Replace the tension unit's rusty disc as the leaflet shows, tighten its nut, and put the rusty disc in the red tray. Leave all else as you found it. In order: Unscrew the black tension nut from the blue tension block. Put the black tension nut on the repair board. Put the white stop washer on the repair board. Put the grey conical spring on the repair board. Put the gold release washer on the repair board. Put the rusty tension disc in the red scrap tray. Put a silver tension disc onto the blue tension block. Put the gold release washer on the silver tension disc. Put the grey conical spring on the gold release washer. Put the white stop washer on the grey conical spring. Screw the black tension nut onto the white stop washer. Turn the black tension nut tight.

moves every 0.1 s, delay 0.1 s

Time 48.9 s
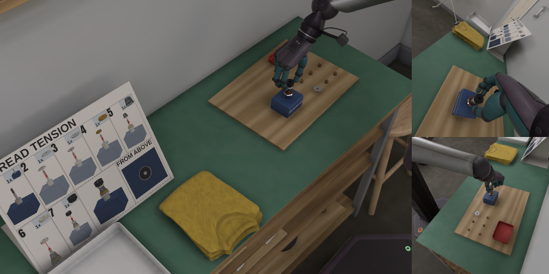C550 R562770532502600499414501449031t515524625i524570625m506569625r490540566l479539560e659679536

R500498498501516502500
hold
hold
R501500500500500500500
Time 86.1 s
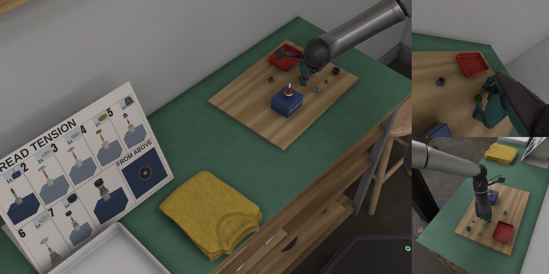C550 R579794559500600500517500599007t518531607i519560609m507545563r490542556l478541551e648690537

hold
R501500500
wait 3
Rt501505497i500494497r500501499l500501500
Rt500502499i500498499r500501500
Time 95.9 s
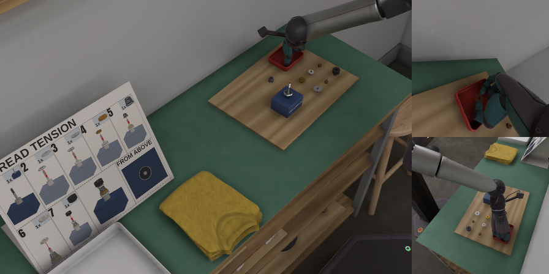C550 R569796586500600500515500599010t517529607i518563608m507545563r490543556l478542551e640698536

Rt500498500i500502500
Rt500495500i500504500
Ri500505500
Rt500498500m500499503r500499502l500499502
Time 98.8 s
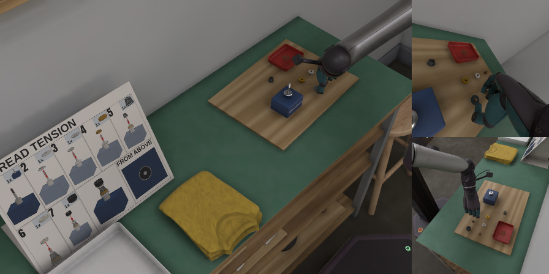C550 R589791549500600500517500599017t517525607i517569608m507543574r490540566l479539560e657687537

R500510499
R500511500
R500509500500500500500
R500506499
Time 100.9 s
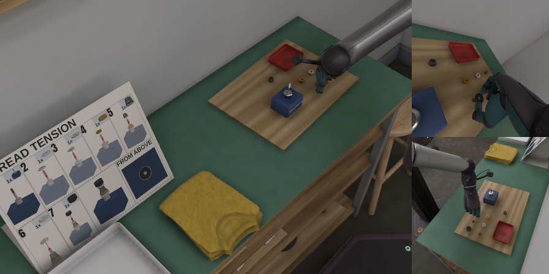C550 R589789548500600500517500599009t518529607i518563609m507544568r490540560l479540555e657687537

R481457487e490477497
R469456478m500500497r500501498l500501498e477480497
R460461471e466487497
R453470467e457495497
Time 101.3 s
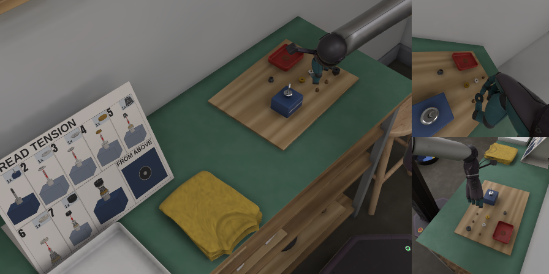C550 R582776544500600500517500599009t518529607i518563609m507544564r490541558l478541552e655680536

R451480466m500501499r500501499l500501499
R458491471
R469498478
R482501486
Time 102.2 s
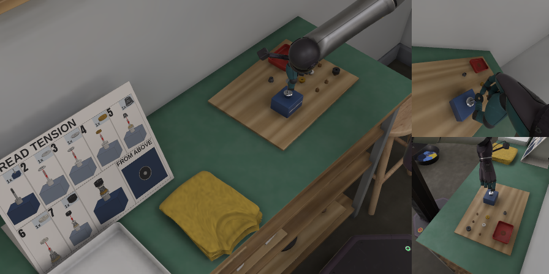C550 R563770531500600500517500599010t518529607i518563609m507545563r490542556l478542551e634680534

R501503500
R501507500
R501512499
R501515499
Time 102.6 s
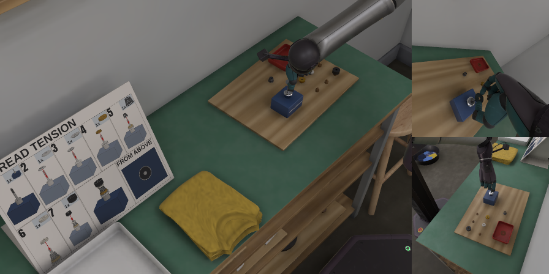C550 R563772532500600500517500599010t518529607i518563609m507545563r490542556l478542551e634681534

R501516499
R501516500e498512501
R501516500e498513501
R501513500e499512501
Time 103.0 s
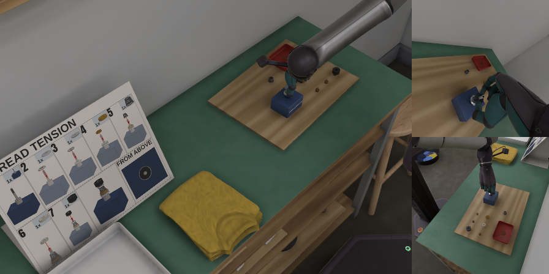C550 R563777532500600500517500599010t518529607i518563609m507545563r490542556l478542551e633684534

R501510499
hold
hold
hold
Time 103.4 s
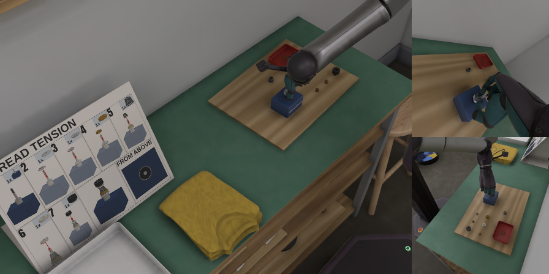C550 R563781532500600500517500599010t518529607i518563609m507545563r490542556l478542551e633687535

hold
Rt500502499i501495498
Rt499500500i500499500
Rt500498500i500502500
Rt499495500i499505500
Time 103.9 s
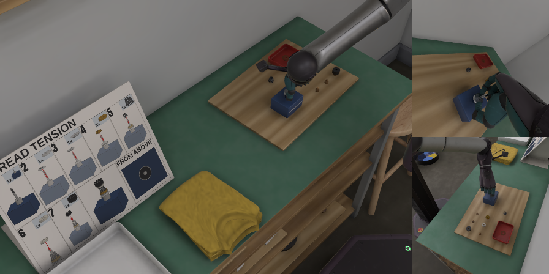C550 R563781532500600500517500599010t518529607i518563609m507545563r490542556l478542551e633687534

Rt499493500i499509500m500499503r500499502l500499501
Rt499496499i499506499m500499506r500499504l501498505
Rm500500506r500499503l500499503
Rm500500506r500499506l501498503
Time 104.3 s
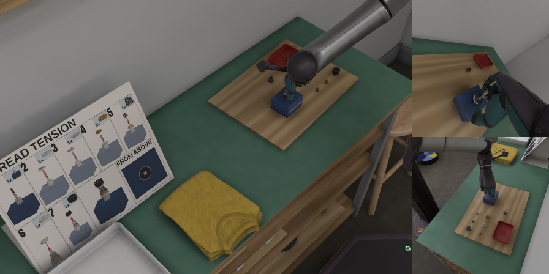C550 R563781532500600500517500599020t516523607i517570609m507544566r490541559l478541553e633687534

R501497500m500500505l501498503
R501491500m499500504r500499505
R501484500r500500502
R501479500r500500501l500500501
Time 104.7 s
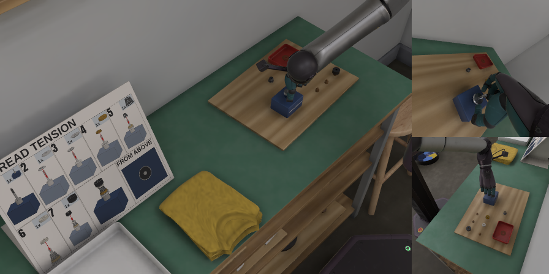C550 R563780532500600500517500599020t516523606i517571608m506544573r490540565l479538557e633686534

R501477499m500500501
R501476499l500501501
R503478503
R507484511l500501501
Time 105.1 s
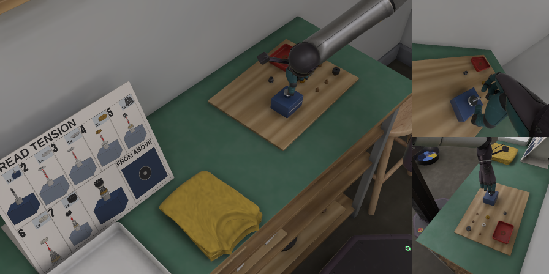C550 R563773532500600500517500599020t516523606i517571608m506544574r490540566l479538558e634681534

R513492523l500500501e522495504
R520501536
R526510546
R529521551
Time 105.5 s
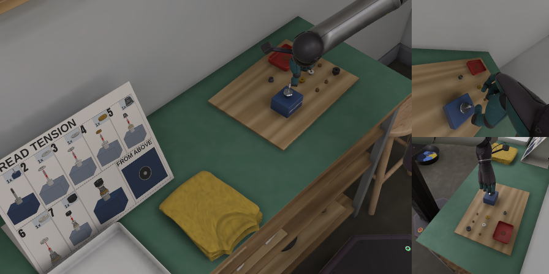C550 R567770538500600500517500599020t516523606i517571608m506544574r490540566l479539560e640679535

R528532549e528517505
R524542542
R518544530
R511540517
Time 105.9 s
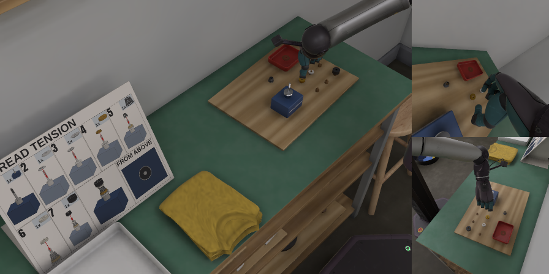C550 R576779554500600500517500599020t516523606i517571608m506544574r490540566l479539560e649683537

R505529507
hold
R501506500
hold
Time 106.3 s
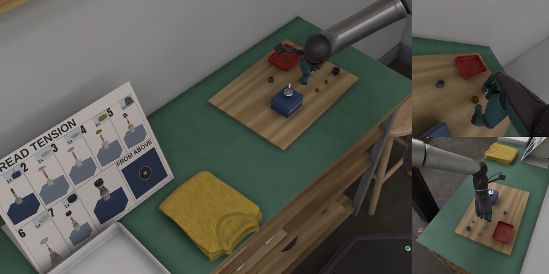C550 R578790559500600500517500599020t516523606i517571608m506544574r490540566l479539560e650689537

hold
hold
R501501499t500501500i500498499
R501504499t501504500i501496499m500500498r500500499l500500498
R500507499t500501500i500499500m501500500r500500501l501500500
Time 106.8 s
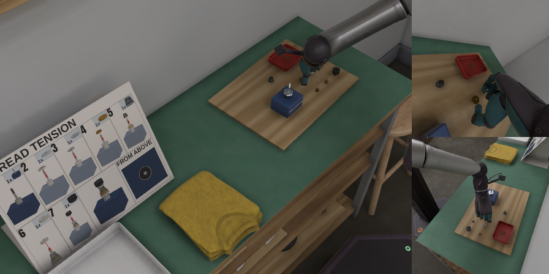C550 R578791559500600500517500599019t516523606i517570607m506544574r490540566l479539560e650689537

R500509499t500503499i500497499m500500499r500500499l500500499
R500509499t500499500i500499500m500500501r500500501l500500501e499511501
R501509499t500502499i500497499m500500499r500500499l500500499e500509500
Rt501500501i500501501m500500501r500500501l500500501
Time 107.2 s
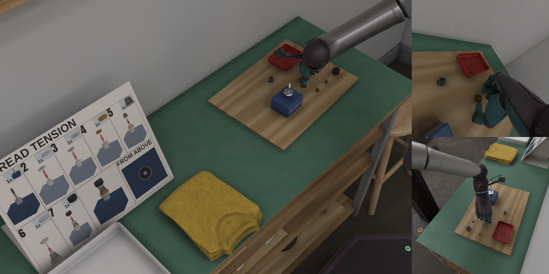C550 R578794559500600500517500599015t517525606i517567607m506544574r490540566l479539559e649691537

hold
Rt500499501
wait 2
Rt500505500i500495500
hold
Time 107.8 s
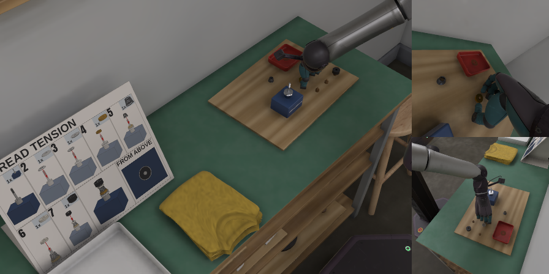C550 R578795559500600500517500599015t517526606i517568608m506544574r490540566l478539560e649693537

Ri501495500
Ri501495500
Rt500501500i500495500
Rt500502500i500497500
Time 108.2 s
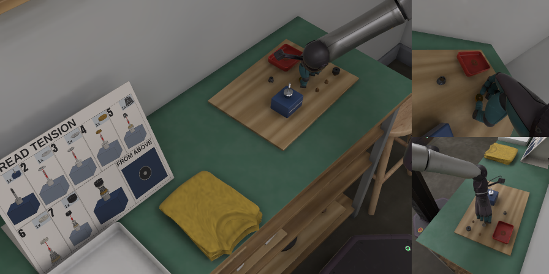C550 R578795559500600500517500599007t517530607i518561608m506544574r490540566l478539560e649693537

Rt500500499i500499499
Rt501502498i501497498m500500498r500500498l501501498
R500498499m500500497r500500497l501500497
R500495499t501505498i501495498m500500497l501500497
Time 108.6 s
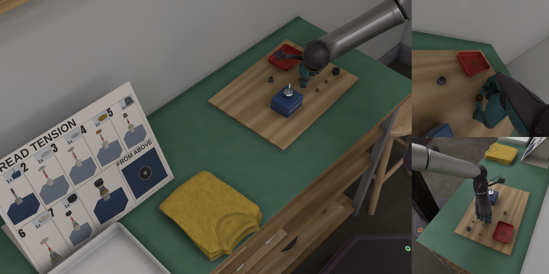C550 R578795559500600500517500599007t518530606i518561608m506544573r490540565l479539559e649693537

R500491500t500505498i501494498m500500497r500500497l500500498
R501486500t500506497i501493497m500500497r500500497l500500498
R501481499m500500497l500500498
R500476498i501492496m500500497r500500497l500501498
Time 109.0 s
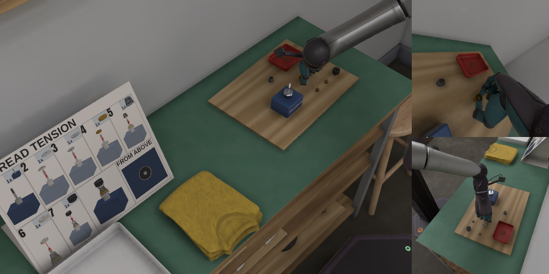C550 R578792559500600500517500599006t518531607i518561608m506544569r491540561l479539556e649691537

R497469492e504484499
R492460484m500500497r499500497l500501498
R486456472
R479457461m500500497r500501498l500501498
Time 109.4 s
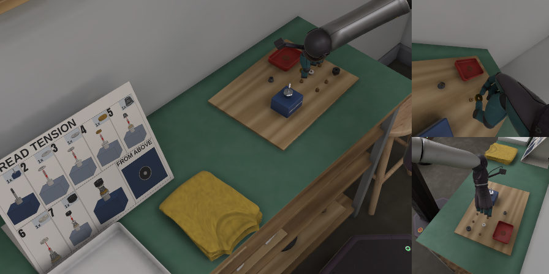C550 R577781556500600500517500599006t518531607i518561608m506544566r490540558l479541553e651685537

R474466452e472485495
R471475447e466493495
R474486450m500501499r499502499l500501499e466500495
R479495459
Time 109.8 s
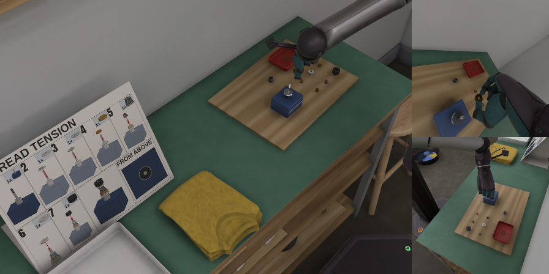C550 R568770541500600500517500599006t518531607i518561608m506544563r490541557l478541552e643679535

R487500472
R493501485
hold
R500500498
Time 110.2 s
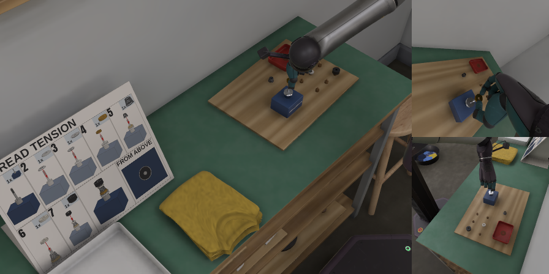C550 R563770532500600500517500599007t518531607i518561608m506545563r490542556l478542551e635680534

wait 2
R501501500
R502503499
R502507499
R501510499
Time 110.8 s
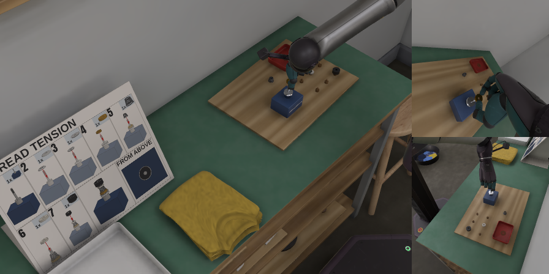C550 R563771532500600500517500599007t518531607i518561608m506545563r490542556l478542551e635680534

R501513500
R501514500
R501515500
R501514499
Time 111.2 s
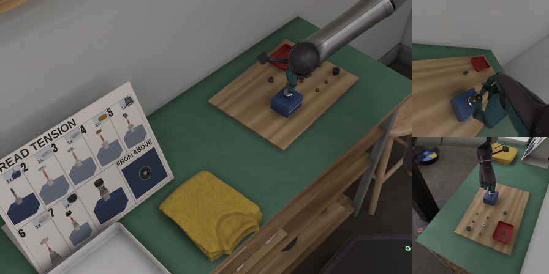C550 R563775532500600500517500599007t518531607i518561608m506545563r490542556l478542551e634682534

R501512499
R501509499
hold
R501503500e501507501
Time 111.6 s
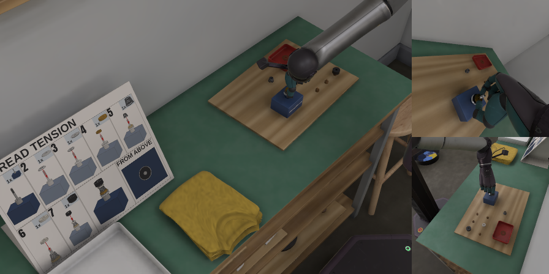C550 R563779532500600500517500599007t518531607i518561608m506545563r490542556l478542551e633685534

Re502505501
R501500500
hold
hold
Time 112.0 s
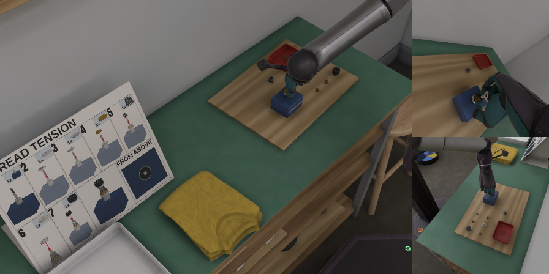C550 R563780532500600500517500599007t518531607i518561608m506545563r490542556l478542551e633686535

hold
Rt500503498i501496498
Rt500499500i500499500
Rt500498500i500502500
Rt500495500i499505500
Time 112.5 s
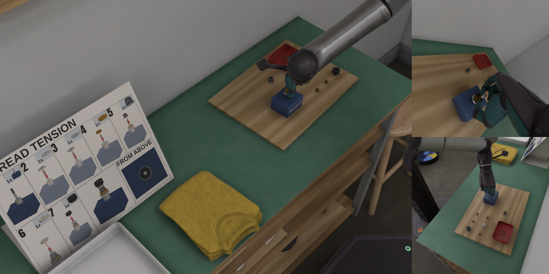C550 R563780532500600500517500599007t518531607i518561608m506545563r490542556l478542551e633686535

Rt500494501i499508500m500499503r500499502l500499501
Rt499496500m500499506r501497503l501498504
Rm500500506r500499506l500499503
Rt500500499m500500506r500499504l501498505
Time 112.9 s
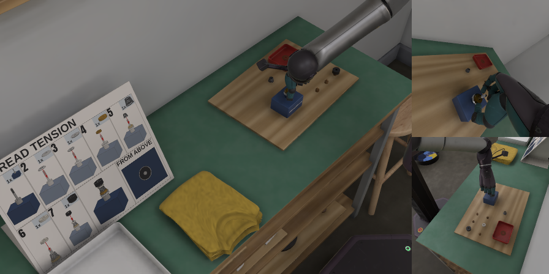C550 R563780532500600500517500599016t517525607i517568608m506544566r490541558l478541552e633686535

R501496499i500500499m500500506r500500503l500500503
R501491499r500500502l500500503
R501481499r500500502l500500502
R501471500r500500502
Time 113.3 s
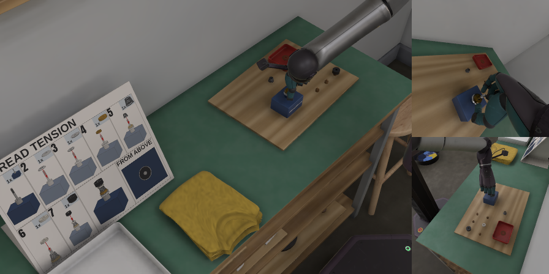C550 R563779532500600500517500599017t517525606i517569608m506544573r490540563l478540557e633685534

R499470504r500500502
R496476512r500500502l501500501
R493489524e505497501
R488499538l501499501e503506502
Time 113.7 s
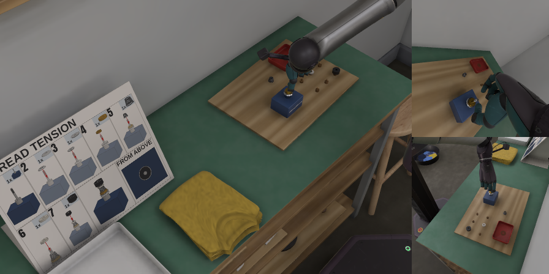C550 R563770533500600500517500599017t517525606i517569607m506544574r490540565l478540559e635680534

R485511549
R483521554
R484532551
R487542544
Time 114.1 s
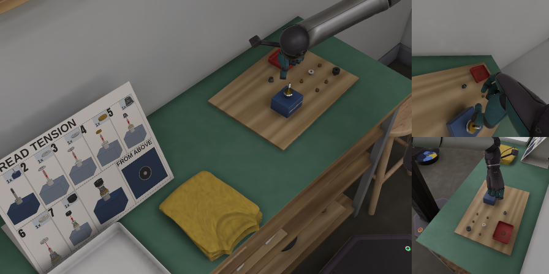C550 R558772547500600500517500599017t517525606i517569607m506544574r490540566l479539560e635683535

R491544532
R495540519e489529499
R498529508
hold
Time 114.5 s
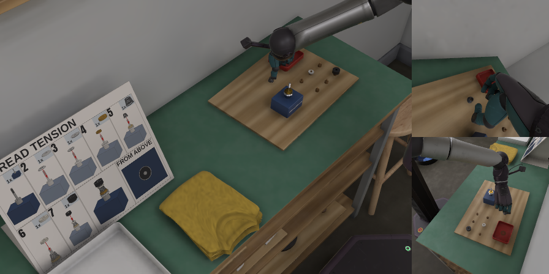C550 R555786560500600499517501599017t517525606i517569607m506544574r490540566l479539560e630692534

R500507500
hold
hold
hold
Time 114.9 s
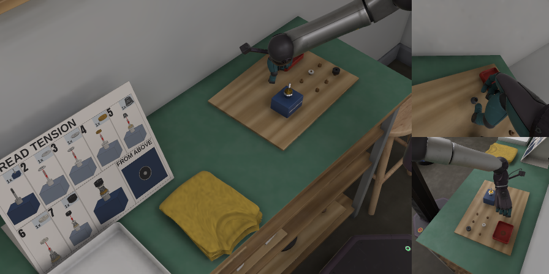C550 R554790560500600500517500599017t517525606i517569607m506544574r490540566l479539560e630695534

R500501499t500501500
R500504498t500503499i500497499m500500499r500500499l500500499
R500509498t500501500i500499500m500500501r500501500l500501500
R500514499m500500501
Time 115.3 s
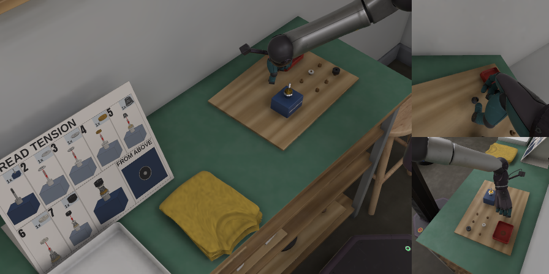C550 R554791560500600500517500599014t517526606i517567607m506544573r490540566l479539559e629695534

R501515499r500500501
R501512499l500499500
hold
hold
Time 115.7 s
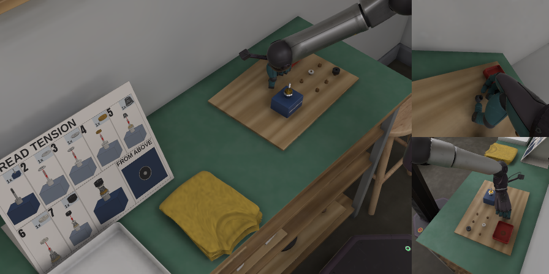C550 R554796560500600500517500599015t517526606i517568607m506544574r490540566l479539560e628698534

hold
R500500500
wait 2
Rt500505500i500495500
hold
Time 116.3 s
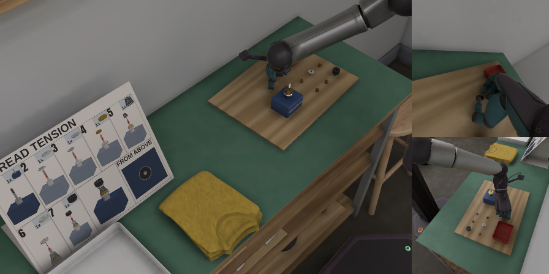C550 R554796560500600500517500599015t517526606i517568607m506544574r490540567l479539560e628698533

Ri500495500
Ri500495500
Rt500501500i500495500
Rt500502500i500495500
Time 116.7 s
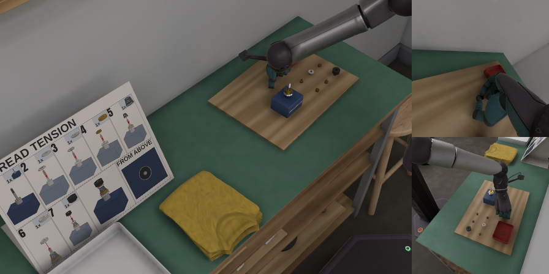C550 R554796560500600500517500599007t517531606i518562608m506544574r490540567l479539560e628699533

Rt500503500i500495500
Rt501500500i500499500
Rt501502498i501498498m500500499r500500499
R501500499t501504497i501495497m500500497r500500497l501500498
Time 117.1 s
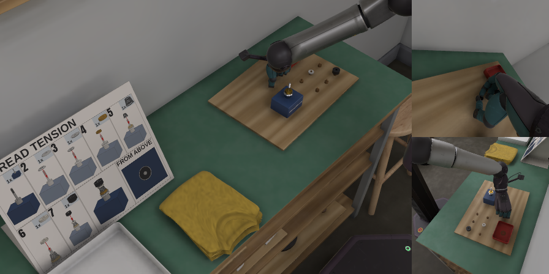C550 R554796560500600500517500599005t517532607i518558609m506544574r490540567l479539560e628698533

Rt500506497i501494497l501500497
Rm500500497r500500497
R501498499m500500497r500500497l501500497
R501495499m500500497r500500497
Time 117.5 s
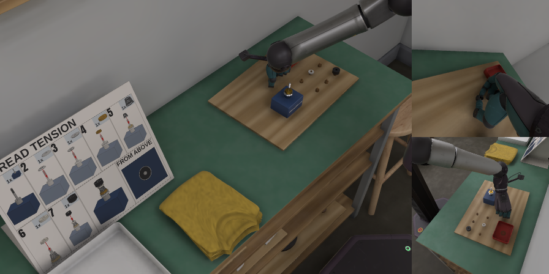C550 R554796560500600500517500599004t518532607i518559608m506544571r490540563l479539557e628698533

R501491500i501493496m500500497r500500497l500500498
R501487500m500500497r500500497l500500498
R501482499e504492503
R501477498m500500497r500501498l500501498e506489502
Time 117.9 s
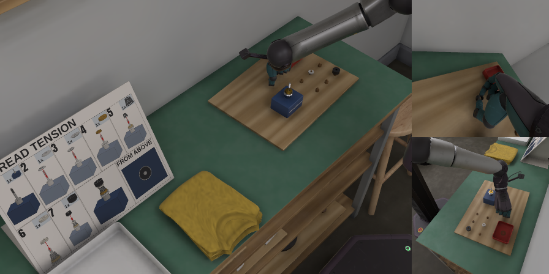C550 R554794560500600500517500599004t518533607i518559608m506544567r491540560l479539554e628697534

R503468493
R506458486
R509453474m500501498r499501498l500501499
R514454461e514469501
